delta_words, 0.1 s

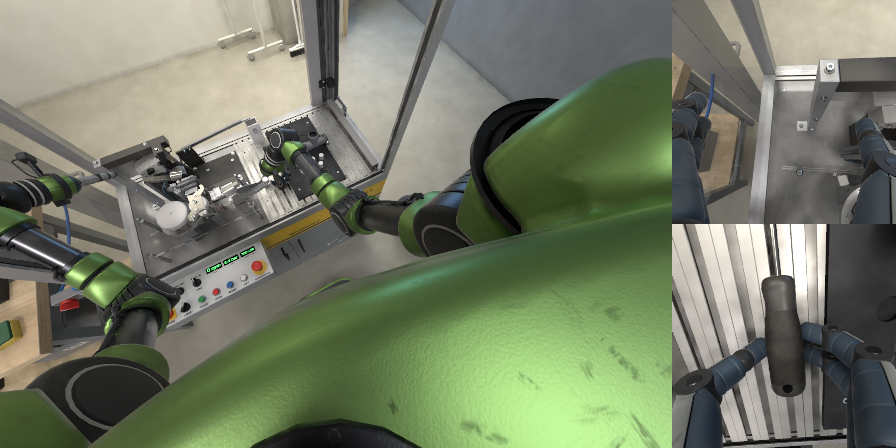R -238 806 505, -4 99 9, 89 -1 47, 25, tips 0 -21 144, 12 21 146, -12 22 147. L -718 546 334, -44 70 56, 87 18 45, 126, tips 0 75 145, 12 -74 147, -12 -74 147. Camera 825, 0 93 36, 100 0 0

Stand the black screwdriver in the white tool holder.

R up 5 close 15t500527487i500476490m500475490 L right 0 tipaway 0
